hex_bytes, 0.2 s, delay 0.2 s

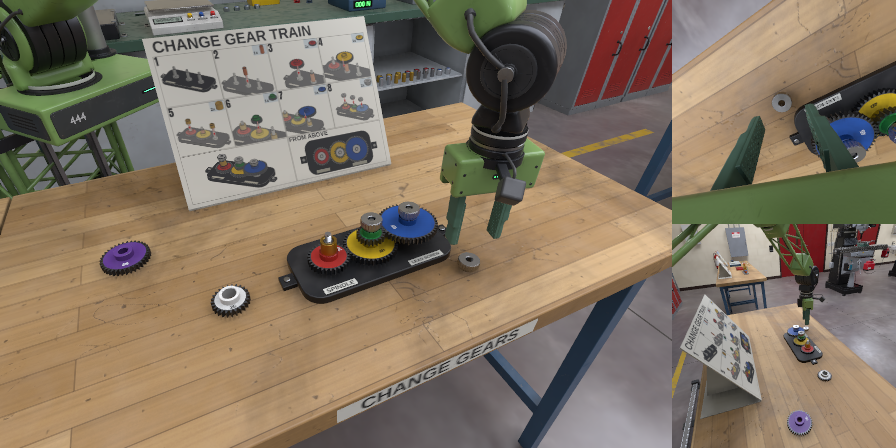R 191 369 446, 0 100 0, -98 0 -19, 54. Base. Camera 1279, -1 61 79, 100 2 0

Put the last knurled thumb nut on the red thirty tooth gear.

80A7FB8757FF7FF6D37BB800800800
